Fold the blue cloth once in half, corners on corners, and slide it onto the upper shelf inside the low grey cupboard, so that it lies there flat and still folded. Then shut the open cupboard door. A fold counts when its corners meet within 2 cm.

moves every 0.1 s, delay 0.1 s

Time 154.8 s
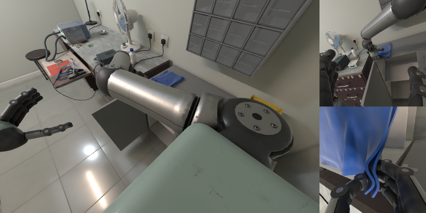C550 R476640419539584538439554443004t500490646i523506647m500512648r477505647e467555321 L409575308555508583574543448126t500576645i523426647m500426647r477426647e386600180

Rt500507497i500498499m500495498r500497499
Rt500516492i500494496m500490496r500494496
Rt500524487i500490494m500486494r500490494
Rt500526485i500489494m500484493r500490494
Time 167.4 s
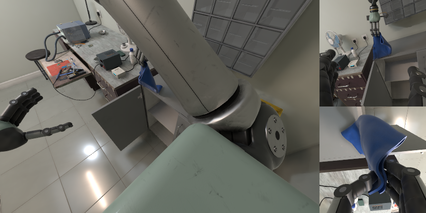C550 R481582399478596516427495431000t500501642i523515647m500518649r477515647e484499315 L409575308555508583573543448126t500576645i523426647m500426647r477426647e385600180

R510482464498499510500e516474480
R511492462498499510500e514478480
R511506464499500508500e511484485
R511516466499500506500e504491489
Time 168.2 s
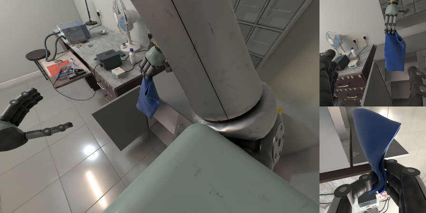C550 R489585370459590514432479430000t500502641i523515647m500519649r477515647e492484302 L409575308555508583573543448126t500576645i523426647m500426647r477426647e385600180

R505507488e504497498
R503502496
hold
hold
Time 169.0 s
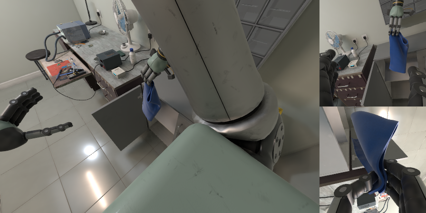C550 R490588366459590514432480430000t500502641i523515647m500519649r477515647e492483300 L409575308555508583573543448126t500576645i523426647m500426647r477426647e385600180

hold
hold
hold
hold
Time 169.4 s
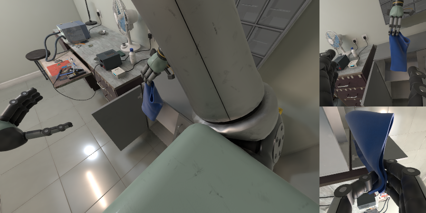C550 R490588366459590514432480430000t500502641i523515647m500519649r477515647e492483300 L409575308555508583574543448126t500576645i523426647m500426647r477426647e385600180

hold
hold
hold
hold
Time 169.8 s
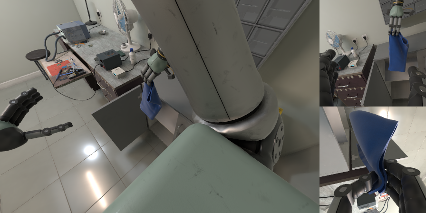C550 R490588366459590514432480430000t500502641i523515647m500519649r477515647e492483300 L409575308555508583574543448126t500576645i523426647m500426647r477426647e385600180

hold
hold
hold
hold
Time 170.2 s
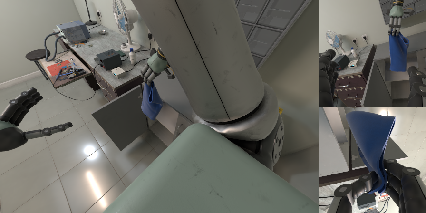C550 R490588366459590514432480430000t500502641i523515647m500519649r477515647e492483300 L409575308555508583573543448126t500576645i523426647m500426647r477426647e385600180

hold
hold
hold
hold
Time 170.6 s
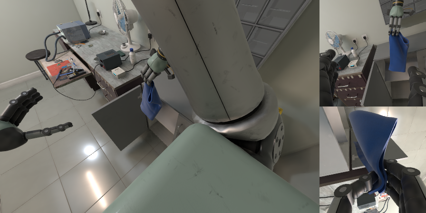C550 R490588366459590514432480430000t500502641i523515647m500519649r477515647e492483300 L409575308555508583573543448126t500576645i523426647m500426647r477426647e385600180

hold
hold
hold
hold
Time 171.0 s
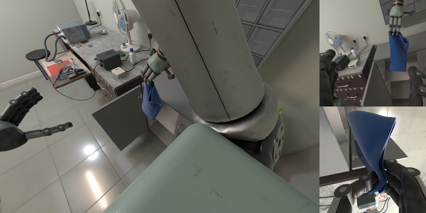C550 R490588366459590514432480430000t500502641i523515647m500519649r477515647e492483300 L409575308555508583573543448126t500576645i523426647m500426647r477426647e385600180

hold
hold
hold
hold
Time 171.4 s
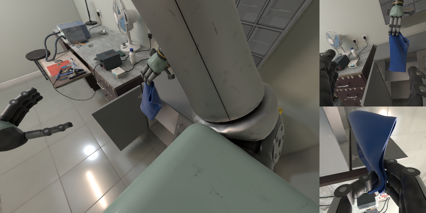C550 R490588366459590514432480430000t500502641i523515647m500519649r477515647e492483300 L409575308555508583573543448126t500576645i523426647m500426647r477426647e385600180

hold
hold
hold
hold
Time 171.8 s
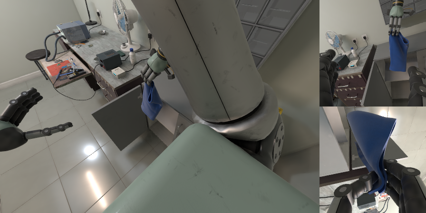C550 R490588366459590514432480430000t500502641i523515647m500519649r477515647e492483300 L409575308555508583573543448126t500576645i523426647m500426647r477426647e385600180

hold
hold
hold
hold
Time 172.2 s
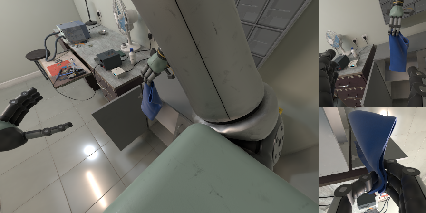C550 R490588366459590514432480430000t500502641i523515647m500519649r477515647e492483300 L409575308555508583573543448126t500576645i523426647m500426647r477426647e385600180

hold
hold
hold
hold
hold
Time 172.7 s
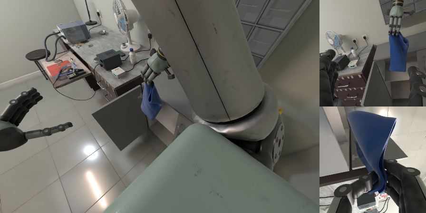C550 R490588366459590514432480430000t500502641i523515647m500519649r477515647e492483300 L409575308555508583573543448126t500576645i523426647m500426647r477426647e385600180

hold
hold
hold
hold
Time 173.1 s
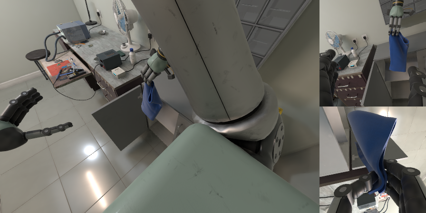C550 R490588366459590514432480430000t500502641i523515647m500519649r477515647e492483300 L409575308555508583573543448126t500576645i523426647m500426647r477426647e385600180

hold
hold
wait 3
R501501500 L501500499
R501504500e499505501 L501503499e500504501
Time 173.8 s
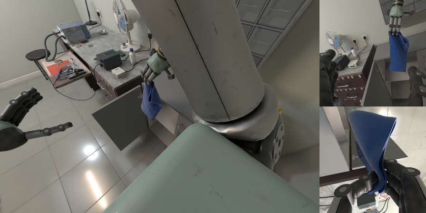C550 R490588366459590514432480430000t500502641i523515647m500518649r477515647e492483300 L409575308555508583573543448126t500576645i523426647m500426647r477426647e385600180

R502507500e500509500 L501507500e500508502
R502510499e500512499 L502511500e500512502
R501513499e500515500 L501514500e500515502
R501518499e499519500 L501518499e500519501
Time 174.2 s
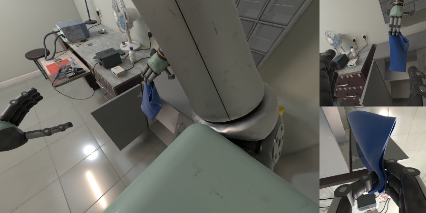C550 R490588366459590514432480430000t500502641i523515647m500518649r477515647e492482300 L409575308555508583573543448126t500576645i523426647m500426647r477426647e385599180

R501520500e499522501 L501520499e500520501
R501524500e498523502 L501523500e500522501
R501526500e498524504 L501526500e501523500
R501523499e498522502 L501523500e501522500
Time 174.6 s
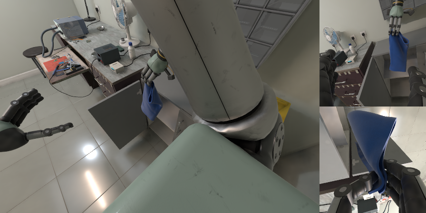C550 R490589366459590514432480430000t500502641i523515647m500518649r477515647e492482301 L409576308555508583573543448126t500576645i523426647m500426647r477426647e385599180

R501521499e499522501 L502521499e500521501
R501520499e499522500 L502519499e500521501
R501519500e499521500 L501519499e500520501
R501520500e499521501 L501519500e500520501
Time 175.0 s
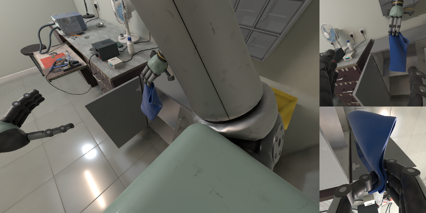C550 R490590366459590514432480430000t500502641i523515647m500518649r477515647e491483301 L409577308554508583574543448126t500576645i523426647m500426647r477426647e386599180

R502519500e499521500 L501519500e500520502
R502520499e499521500 L501520500e500521502
R501519499e500521499 L501519499e500520501
R501520499e499522500 L501520499e500521501
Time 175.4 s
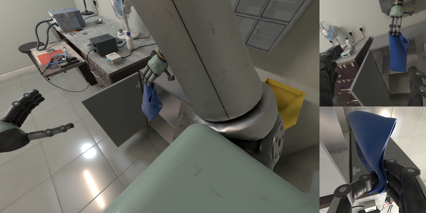C550 R490590366459590514432480430000t500502641i523515647m500518649r477515647e491483301 L409577308555508583574543448126t500576645i523426647m500426647r477426647e386599180

R501520500e499522500 L501520500e500521501
R501521500e499522501 L501521500e500521501
R501521500e500522500 L501521499e500521501
R501521500e500522500 L501521499e500522501
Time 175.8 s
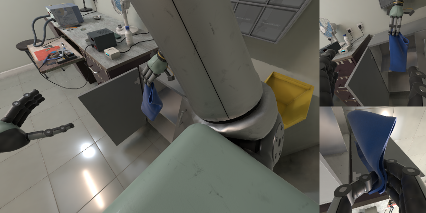C550 R490590366459590514432480430000t500502641i523515647m500518649r477515647e491483301 L409577308555508583574543448126t500576645i523426647m500426647r477426647e386599180

R501520499e500522500 L501520500e500522502
R501521499e499522501 L501521500e500521502
R501520500e499521501 L501520500e500520501
R501520500e499521500 L501519499e500520501
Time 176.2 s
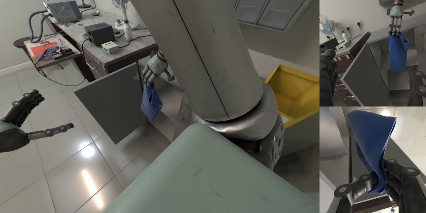C550 R490590366459590514432480430000t500502641i523515647m500518649r477515647e491484301 L409577308555508583573543448126t500576645i523426647m500426647r477426647e386600180

R501520500e499522500 L501520499e500521501
R501520499e499522499 L501520499e500521501
R501520499e499521500 L501520500e500521501
R501519500e500520500 L501518500e499520502
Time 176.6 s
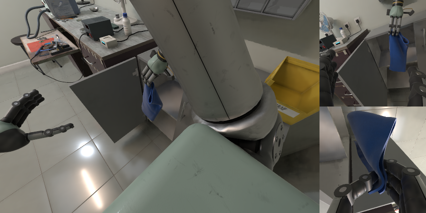C550 R490589366459590514432480430000t500502641i523515647m500518649r477515647e491483301 L409577308555508583574543448126t500576645i523426647m500426647r477426647e386599180

R501521500e499522501 L501521500e500521501
R501520500e499522500 L501521500e500521501
R501521499e499522500 L501521499e500522501
R501519500e499521500 L500519499e500521501
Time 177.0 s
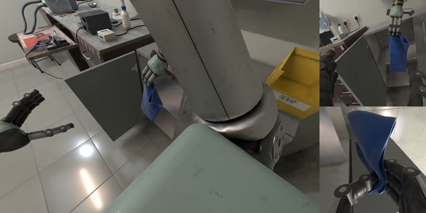C550 R490589366459590514432480430000t500502641i523515647m500518649r477515647e491483301 L409577308555508583573543448126t500576645i523426647m500426647r477426647e386599180

R501520500e499521500 L501519500e500520501
R501521500e499522501 L501521500e500521501
R501521499e499522500 L501521500e500521501
R501520499e499521500 L501520499e500521501
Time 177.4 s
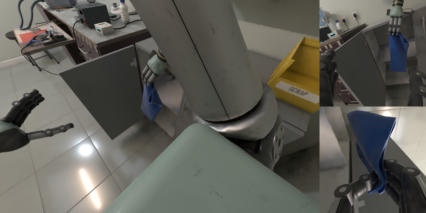C550 R490590366459590514432480430000t500502641i523515647m500518649r477515647e491483301 L409577308555508583573543448126t500576645i523426647m500426647r477426647e385599180

R501519500e500520500 L501518499e500520501
R501518500e500520499 L501518500e499520502
R500515500e500519497 L501515500e498519503
R500512500e500517497 L501512500e498517502
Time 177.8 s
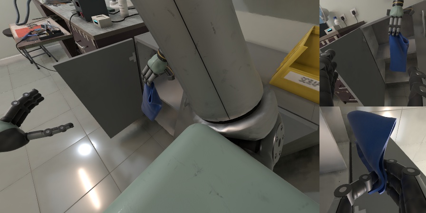C550 R490589366459590514432480430000t500502641i523515647m500518649r477515647e491482301 L409576308555508583573543448126t500576645i523426647m500426647r477426647e385599180

R501508500e500511499 L500507500e499511502
R501505500e499506500 L501505499
hold
R501500499
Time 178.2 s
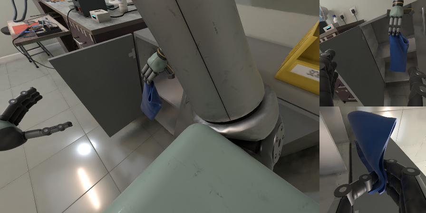C550 R490587367459590514432480430000t500502641i523515647m500518649r477515647e492483300 L409575308555508583574543448126t500576645i523426647m500426647r477426647e385599180

hold
hold
hold
hold
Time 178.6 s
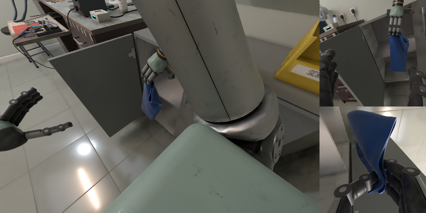C550 R490588366459590514432480430000t500502641i523515647m500518649r477515647e492483300 L409575308555508583574543448126t500576645i523426647m500426647r477426647e385600180

hold
hold
hold
hold
R503511501502501498500e499501503
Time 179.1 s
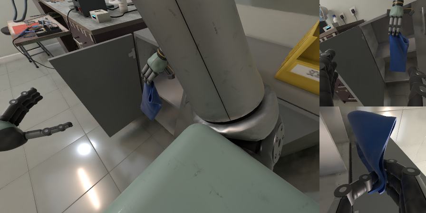C550 R490588366459590514432480430000t500502641i523515647m500518649r477515647e492483300 L409575308555508583574543448126t500576645i523426647m500426647r477426647e385600180

R504523503503501496500e498503507
R505531504504501495500e492511510
R506535504504502494500e484518511
R506536504505502494500 L500499500
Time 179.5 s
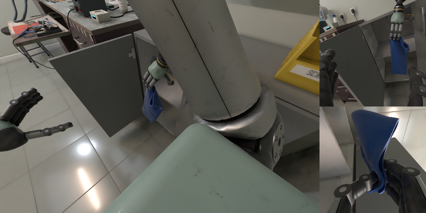C550 R492598368464591519430487430000t500502641i523515647m500518649r477515647e490485303 L409575308554508583574543448126t500576645i523426647m500426647r477426647e385600180

R507536506505502494500
R509535508505502493500
R511533511506502492500
R513531514507502491500
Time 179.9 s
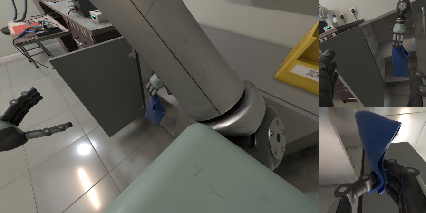C550 R495614371474593526427499432000t500501641i523515647m500518649r477515647e482495308 L409575308554508583573543448126t500576645i523426647m500426647r477426647e385600180

R515528518508502491500
R517521522508502491500e487524507
R518516526508502491500
R519512529509501490500
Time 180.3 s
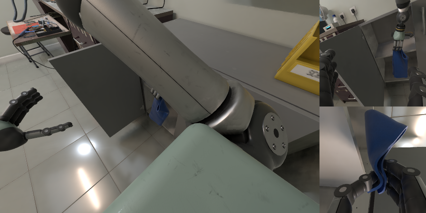C550 R502625380487592537426516435000t500501641i523515647m500518649r477515647e475507312 L409575308554508583574543448126t500576645i523426647m500426647r477426647e385600180

R519510530509501489500
R518508531509502489500
R518507530509502489500
R518506531509502489500
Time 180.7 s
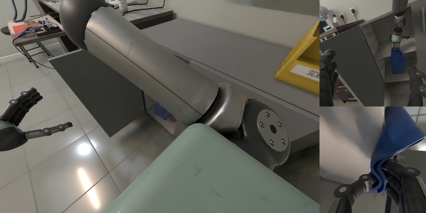C550 R510630394503588548429535439000t500501641i523516647m500518649r477515647e471517314 L409575308554508583574543448126t500576645i523426647m500426647r477426647e385600180

R518503532509502489500e495523506
R518501532508501489500
R518501532507501489500
R517501532507501489500
